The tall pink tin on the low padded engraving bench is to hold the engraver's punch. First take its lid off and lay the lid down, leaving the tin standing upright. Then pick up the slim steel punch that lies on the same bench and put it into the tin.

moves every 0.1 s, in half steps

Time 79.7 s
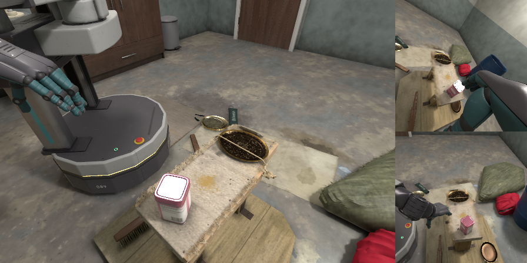C540 R422553338500600500600500504093t515490622i521603619m504605623r487605619l472601598e394504359

R502500500
R508504500500504498500
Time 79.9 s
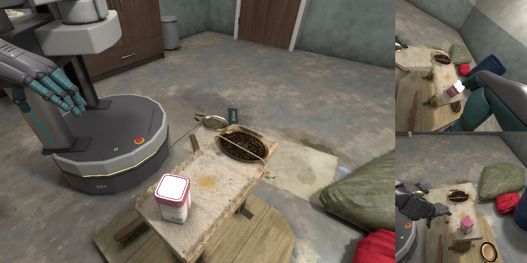C540 R422554338501600500600499504093t515490622i521603619m504605623r487605619l472601598e394504359

R516510500501510494500
R529520499504518491500
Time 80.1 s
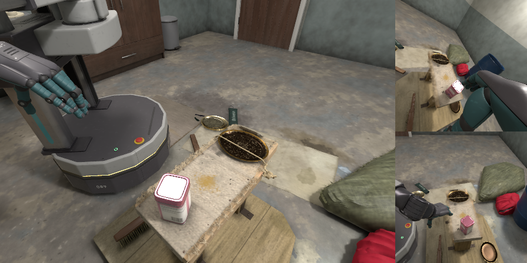C540 R425555338503600501600497499093t515490622i521603619m504605623r487605619l472601598e394505359

R540528498507524487500
R544532497508528485500
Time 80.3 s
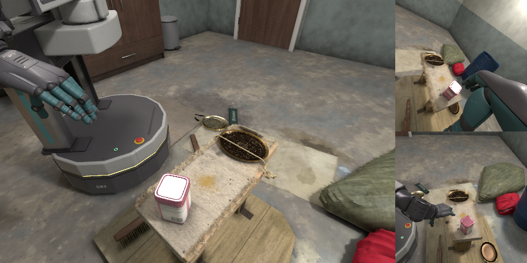C540 R429559337508600504599492489093t515490622i521603619m504605623r487605619l472601598e396509360

R544532497508530484500
R540528498511532482500
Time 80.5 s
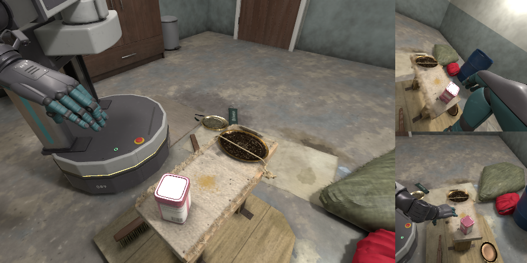C540 R434562337515599506596487477093t515490622i521603619m504605623r487605619l472601598e397513362

R538528497511532482500
R538526497510530484500
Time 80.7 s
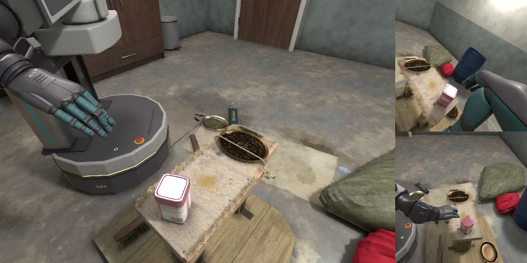C540 R438565337522597508592482465093t515490622i521603619m504605623r487605619l472601598e398518364

R535526499512530485500
R532524498513530483500
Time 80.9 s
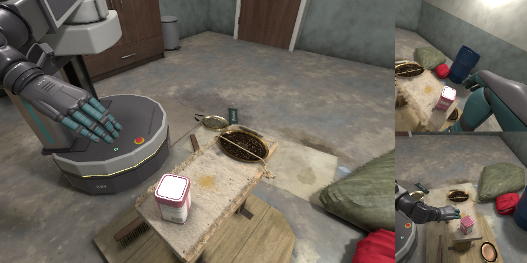C540 R442568337529595510587479455093t515490622i521603619m504605623r487605619l472601598e400522365

R528524497513530483500
R527524499512530485500
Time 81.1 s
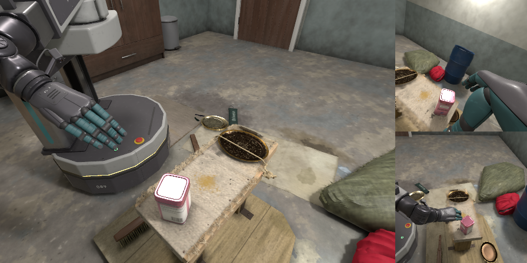C540 R445570336536593511579476444093t515490622i521603619m504605623r487605619l472602598e400526367

R525524500514530485500
R521522499514530485500
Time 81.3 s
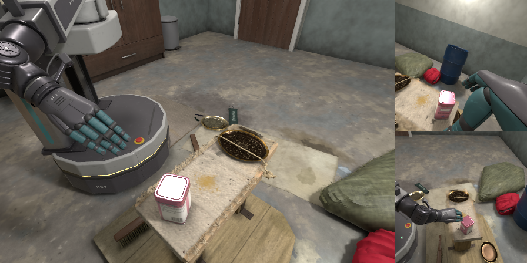C540 R448573336542590512571475434093t515490622i521603619m504605623r487605619l472602598e402529370

R519522499515530483500
R517522498515530483500
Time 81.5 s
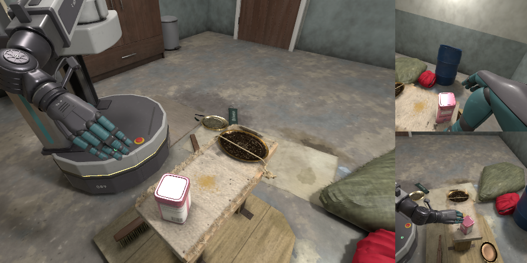C540 R449575336548587512564475427093t515490622i521603619m504605623r487605619l472602598e402533372

R513522497514530485500
R511524499514528485500
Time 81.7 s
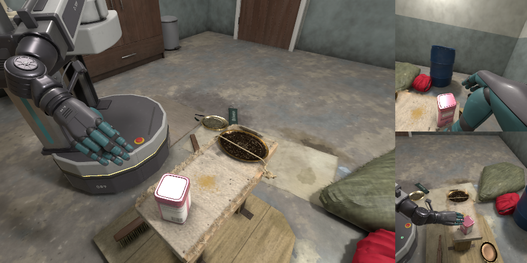C540 R451578335556582511551476417093t515490622i521603619m504605623r487605619l472602598e403536374

R511522499516528486500
R508522500516530486500
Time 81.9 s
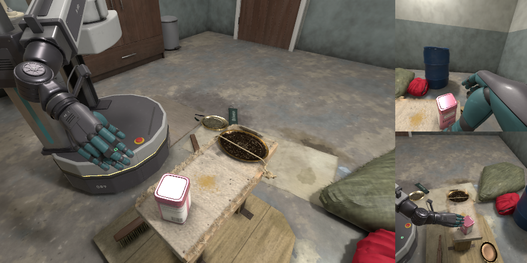C540 R453580335561578510541479411093t515490622i521603619m504605623r487605619l472602598e404539377

R504524501516530486500
R502524500516528486500
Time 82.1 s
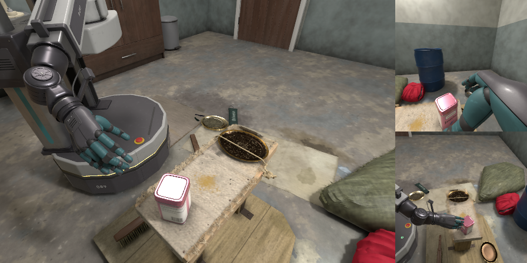C540 R453582335565575508532482407093t515490622i521603619m504605623r487605619l472602598e405543379

R500524500516528487500
R498526501516530487500
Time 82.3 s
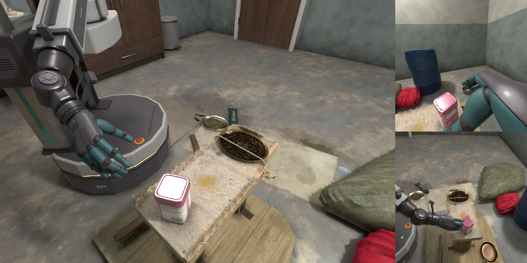C540 R453585335571570504518487403093t515490622i521603619m504605623r487605619l472602598e405545382

R495526503516530486500
R495524503516528487500
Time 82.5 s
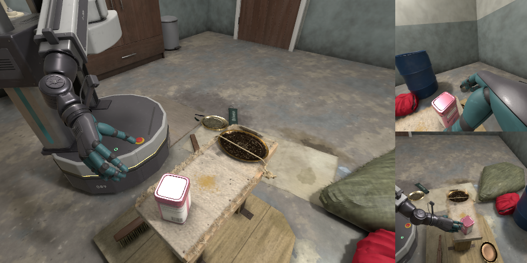C540 R452588335575566500507493400093t515490622i521603619m504605623r487605619l472602598e406548384

R493524502513526489500
R495518503511520490500
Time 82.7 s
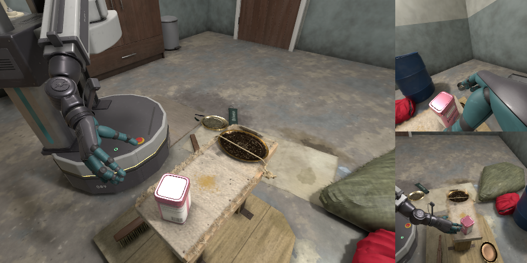C540 R451590335578563496497497400093t515490622i521603619m504605623r487605619l472602598e406550387

R497512503508514494500
R500506502
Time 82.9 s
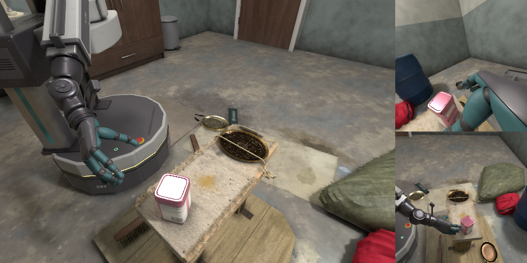C540 R451591335579561494493500400093t515490622i521603619m504605623r487605619l472602598e407552388

R500502500500502500500
hold
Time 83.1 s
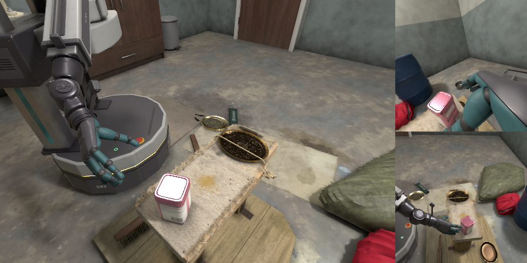C540 R451591335579561494493500400093t515490622i521603619m504605623r487605619l472602598e407552388

hold
R502502500500500500500
R509510496500502494500t500502500i500499500m500499500r500498500l500499501
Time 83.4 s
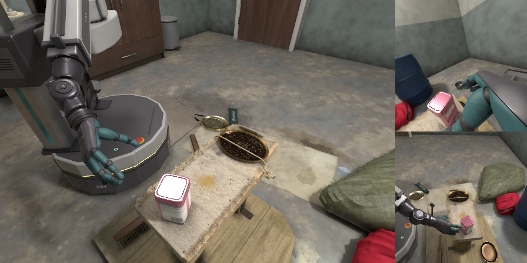C540 R451592335579561494492500400093t515490622i521603619m504605623r487605619l472601598e407552388

R517522492498504485500t500510502i500496502m500497501
R526538488496504474500t500502500i500499500m500499500
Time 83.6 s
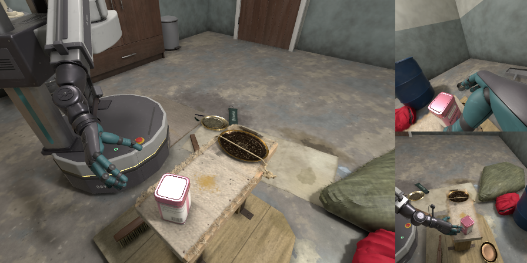C540 R454595334583555492491499400093t515495623i521601620m504603623r488604620l472601599e408556388

R531548485496506468500t500509501i500496501m500497500
R534554482495508464500t500496499i500501500m500500499
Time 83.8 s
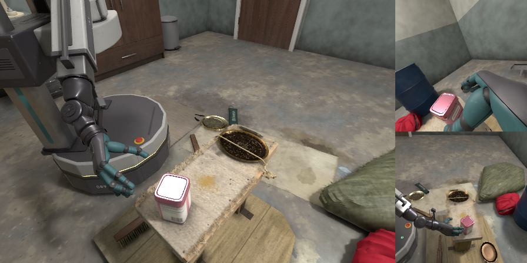C540 R456599333588547490489499401091t515496623i521601620m504603623r488603619l472600599e409565386

R536556480495508462500
R540554479495508464500m500501500
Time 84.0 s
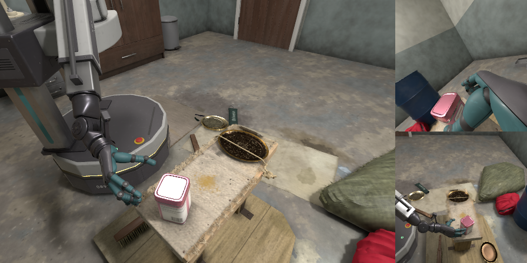C540 R460604331593534487487499401092t515495623i521601620m504603623r488603619l472600599e411576384

R542552480496508466500
R543542484497506470500
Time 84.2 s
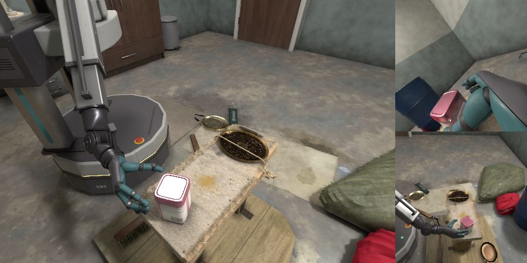C540 R466611328597519483483500401093t515492622i521602620m504603623r488603619l472600599e415586383

R531524491498502483500
hold
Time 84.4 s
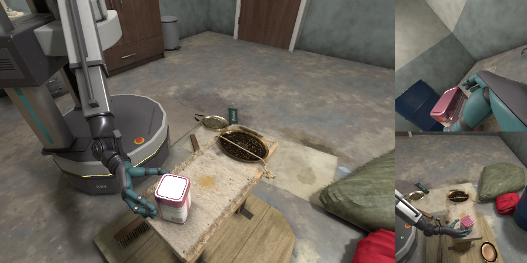C540 R469613327597514483483500401093t515492622i521602620m504603623r488603619l472600599e419592381

hold
R500498500500500500500
hold
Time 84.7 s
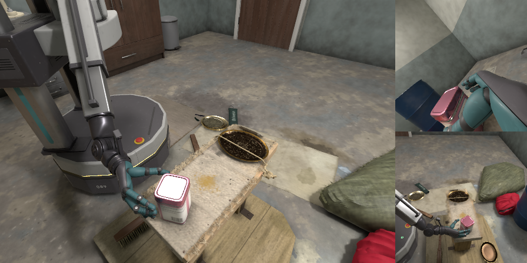C540 R469613327598514483483500401093t515492622i521602620m504603623r488603619l472600599e419592381

hold
hold
R502498500e500502502
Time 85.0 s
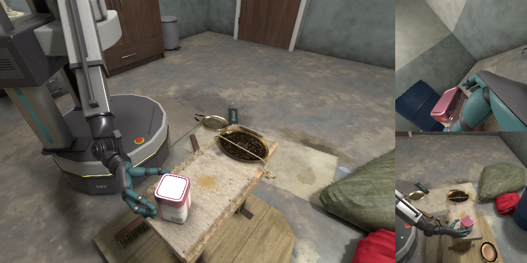C540 R469613327598514483483500401093t515492622i521602620m504603623r488603619l472600599e419592381

Re500502502
Re500502502
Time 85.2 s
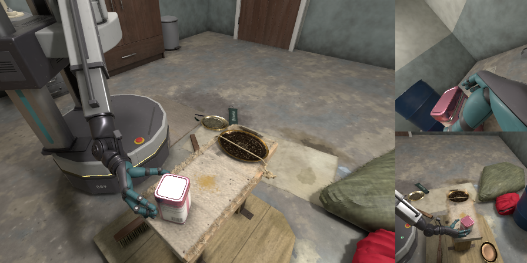C540 R469613327598514483483500401093t515492622i521602620m504603623r488603619l472600599e419592381

Re498502501
Re499504504
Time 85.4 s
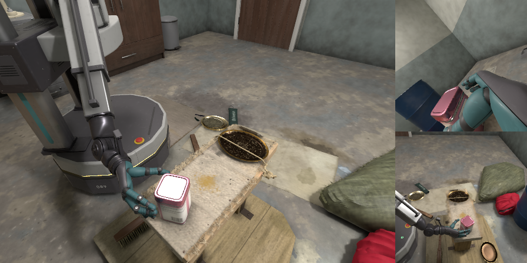C540 R469613327597515483483500401093t515492622i521602620m504603623r488603619l472600599e419593382

Re499504504
Re498504501
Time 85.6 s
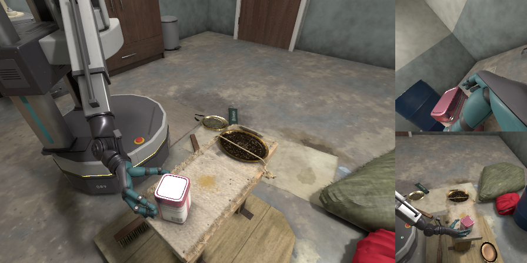C540 R469612327597514483483500401093t515492622i521602620m504603623r488603619l472600599e419593382

Re499506504
R500500502e499506504
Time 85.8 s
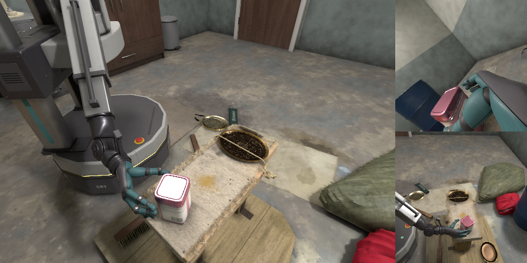C540 R469613327597514483483500401093t515492622i521602620m504603623r488603619l472600599e418593382

Re499504504
R500500500e498506501
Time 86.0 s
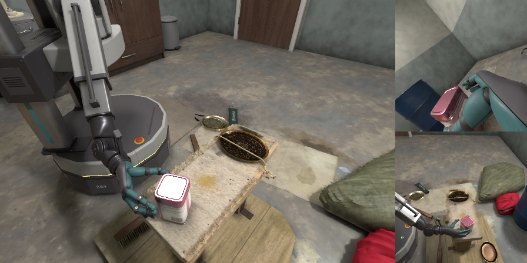C540 R469613327597514483483500401093t515492622i521602620m504603623r488603619l472600599e418594383

R502500500
hold
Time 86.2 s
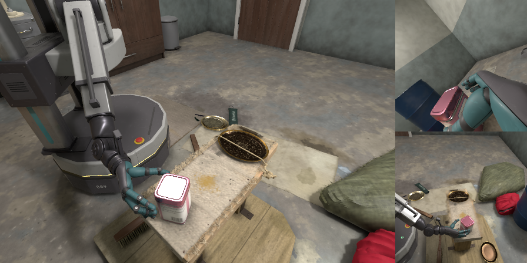C540 R469613327597514483483500401093t515492622i521602620m504603623r488603619l472600599e418594383

hold
R500502500
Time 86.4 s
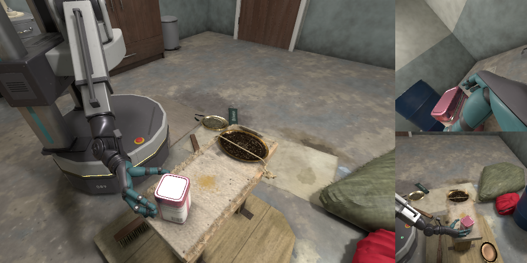C540 R469612327597514483483500401093t515492622i521602620m504603623r488603619l472600599e418594383

hold
hold
hold
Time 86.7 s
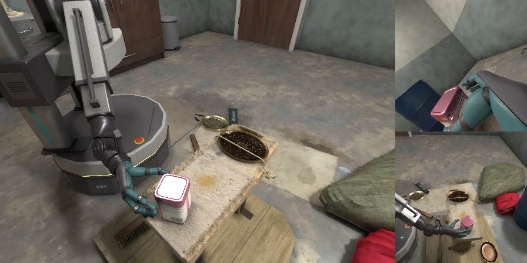C540 R469613327598514483483500401093t515492622i521602620m504603623r488603619l472600599e418594383

R515508498499502496500
R529516493498504491500
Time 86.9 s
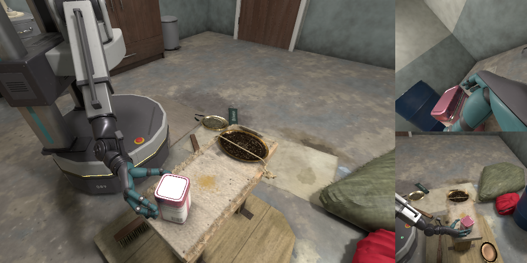C540 R471614327598512482482500402093t515492622i521602620m504603623r488603619l472600599e419595383

R531518493499504489500
R526514496498502491500
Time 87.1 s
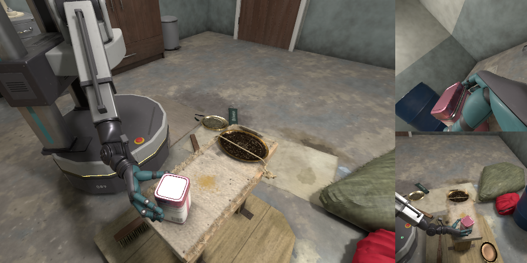C540 R473615326598509481481500402093t515492622i521602620m504603623r488603619l472600599e423599382

R515508498499502496500
hold
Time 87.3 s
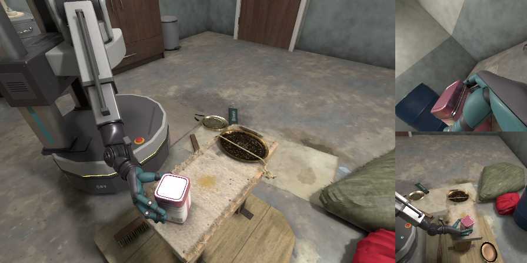C540 R475616326598507480480500402093t515492622i521602620m504603623r488603619l472600599e424601382

hold
Rt500501500i500499501m500499500r500498500l500499501
Rt500505500i500495501m500495500r500495500l500496502
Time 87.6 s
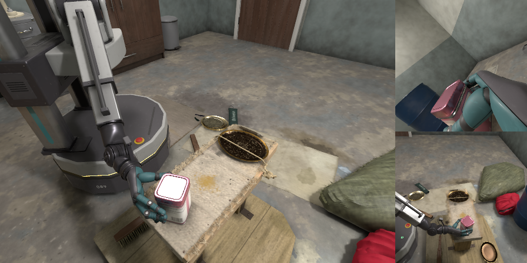C540 R475616326598507480480500402093t515493622i521601620m504603623r488602620l472600599e424601382

R502500500t500508500i500492502m500492500r500492500l500494503
Rt500510500i500490503m500489500r500490500l501492504
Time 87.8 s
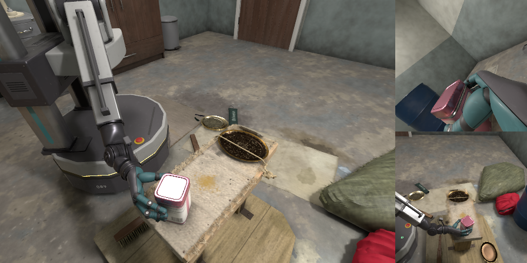C540 R475616326598507480480500402084t515498622i521596621m504597623r488597620l472596601e424601382

Rt500511500i500494502m500489500r500489500l501493503
Rt500511500i500494501m500489500r500490500l501493503
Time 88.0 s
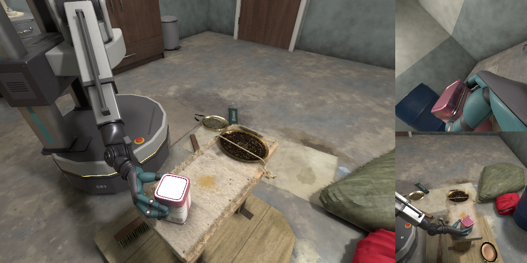C540 R475616326598507480480500402073t515503622i521592622m504590623r488590620l472591603e424601382

Rt500498500i500495501m500495500r500496500l500497501
Rt500499500i500501500m500501500r500501500l500497501
Rt501515500i500495501m500497500r500499500
